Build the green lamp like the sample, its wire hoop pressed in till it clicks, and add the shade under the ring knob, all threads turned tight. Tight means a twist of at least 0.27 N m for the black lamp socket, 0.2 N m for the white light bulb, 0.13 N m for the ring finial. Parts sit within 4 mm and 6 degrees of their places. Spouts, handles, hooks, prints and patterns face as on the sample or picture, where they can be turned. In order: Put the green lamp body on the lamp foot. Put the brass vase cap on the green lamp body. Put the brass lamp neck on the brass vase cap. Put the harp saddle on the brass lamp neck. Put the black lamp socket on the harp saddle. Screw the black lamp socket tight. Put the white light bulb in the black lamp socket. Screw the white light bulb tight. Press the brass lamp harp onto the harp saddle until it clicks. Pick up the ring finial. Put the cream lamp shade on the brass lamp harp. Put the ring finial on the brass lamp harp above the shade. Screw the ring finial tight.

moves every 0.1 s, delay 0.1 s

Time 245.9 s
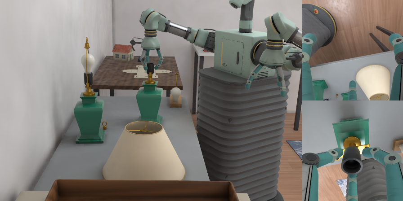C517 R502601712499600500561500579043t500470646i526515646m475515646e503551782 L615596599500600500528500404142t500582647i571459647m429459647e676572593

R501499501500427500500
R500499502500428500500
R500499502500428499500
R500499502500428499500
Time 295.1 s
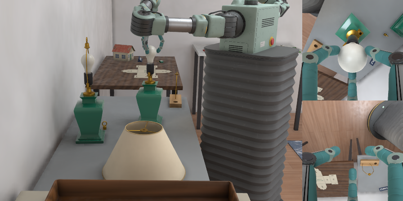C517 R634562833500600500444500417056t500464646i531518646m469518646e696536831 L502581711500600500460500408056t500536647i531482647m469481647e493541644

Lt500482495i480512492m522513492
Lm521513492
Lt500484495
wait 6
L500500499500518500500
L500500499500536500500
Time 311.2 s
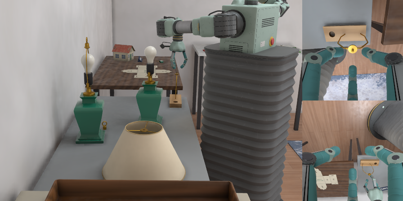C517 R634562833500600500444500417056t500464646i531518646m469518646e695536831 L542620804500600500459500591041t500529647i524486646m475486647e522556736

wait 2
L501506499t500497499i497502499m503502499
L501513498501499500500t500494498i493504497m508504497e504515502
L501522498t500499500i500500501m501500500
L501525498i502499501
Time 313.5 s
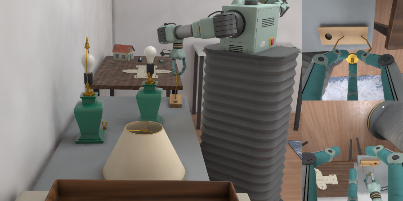C517 R634562833500600500444500417056t500464646i531518646m469518646e695536831 L542631804500600500457500590018t500516646i515492646m485492646e523565736

Lt500471481i466520471m534519471
Lt500472482
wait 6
L501490499
L500481498
L499465496
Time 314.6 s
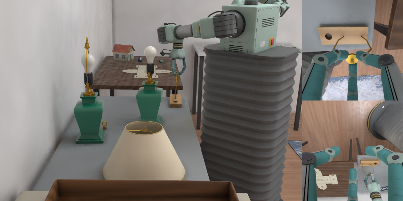C517 R634562833500600500444500417056t500464646i531518646m469518646e695536831 L542630804500600500457500590017t500515645i515491646m485492646e523564736

L497453491
L492445479500501499500
L487443467
L483444458
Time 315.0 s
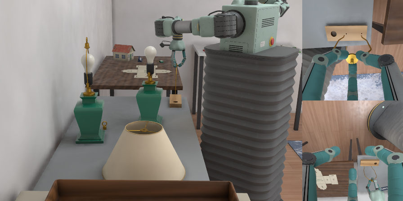C517 R634562833500600500444500417056t500464646i531518646m469518646e695536831 L541616800500600500458500591017t500515645i515491646m486492645e519556734

L481444454500501500500
L481445453e472467464
L481445453e475468463
L482445454i466521471m534518472
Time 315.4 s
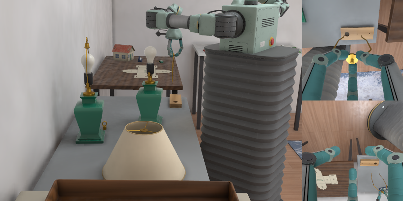C517 R634562833500600500444500417056t500464646i531518646m469518646e695536831 L534598786500600501458499591017t500515645i515491646m486492645e508544722

L481445454499501500500
L481445454
L481445453
L481445453500501499500
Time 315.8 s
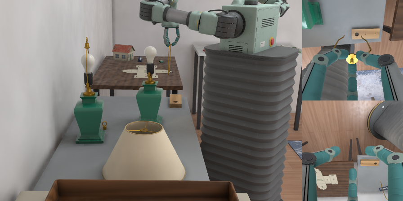C517 R634562833500600500444500417056t500464646i531518646m469518646e696536831 L528580771500600500459500591017t500515645i515492646m486491645e501533709

L481445453
L481446453
L481445454499501500500
L481445454
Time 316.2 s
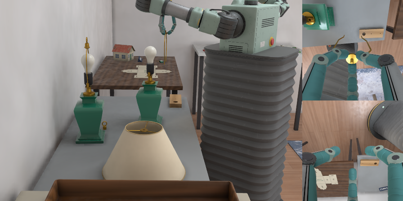C517 R634562833500600500444500417056t500464646i531518646m469518646e696536831 L521563756501600501460500592017t500515645i516492646m486491645e498521694

L481445454
L481446454500501500500
L481446453
L481446453500501500500
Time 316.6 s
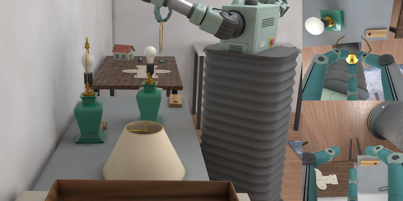C517 R634562833500600500444500417056t500464646i531518646m469518646e696536831 L515545742500600500461500592017t500515645i516492646m486491645e499509678

L481448452i465520470m533519472
L480458450499501500500
L479473448
L480498451500501500500e502506458
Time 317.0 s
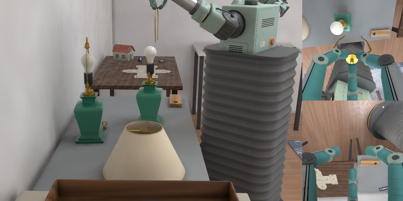C517 R634562833500600500444500417056t500464646i531518646m469518646e696536831 L508529726501600500462500592017t500515645i516492646m486491645e504498663

L482517457500501500500
L487526468
L491522478
L496512488
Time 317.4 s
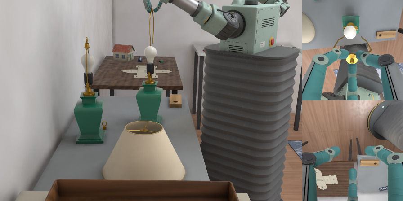C517 R634562833500600500444500417056t500464646i531518646m469518646e696536831 L502534713501600500463500593017t500515645i516492646m486491645e504502649

hold
hold
hold
L501499499
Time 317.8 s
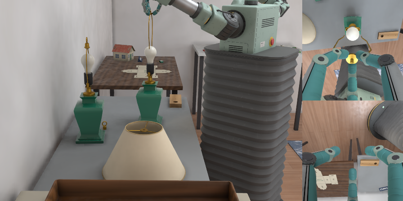C517 R634562833500600500444500417056t500464646i531518646m469518646e696536831 L502536711501600500463500593017t500515645i515492646m486491645e503504646

hold
Li464519470m532520473
hold
L501500499
hold
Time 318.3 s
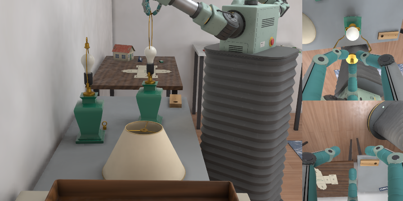C517 R634562833500600500444500417056t500464646i531518646m469518646e696536831 L502536711501600500463500593017t500515645i515491646m486492645e503504647

hold
hold
L500506499499500501500
L500514499
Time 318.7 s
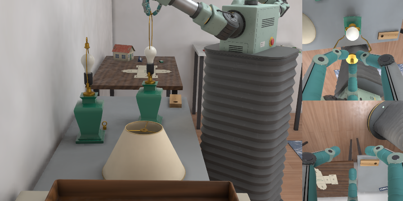C517 R634562833500600500444500417056t500464646i531518646m469518646e696536831 L502536711501600500463500593017t500515645i515491646m486492645e503504647

L500524500
L500530499
L500535499500499500500
L501536498
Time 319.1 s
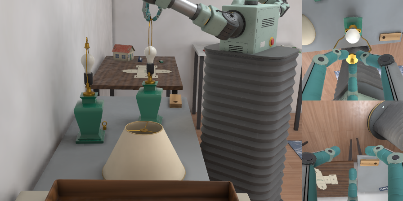C517 R634562833500600500444500417056t500464646i531518646m469518646e696536831 L502544712500600499463501593017t500515645i515491646m486492645e501508647

L501537498
L501535498
L501531499t500473483i465521470m533519473
L501524499
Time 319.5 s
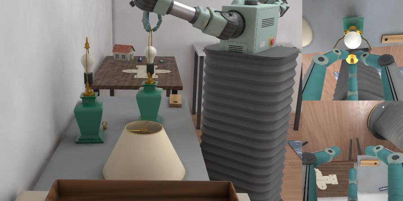C517 R634562833500600500444500417056t500464646i531518646m469518646e696536831 L502557712500600498462501592017t500515645i515491646m486492645e498516645

L500514499
hold
hold
L501499499
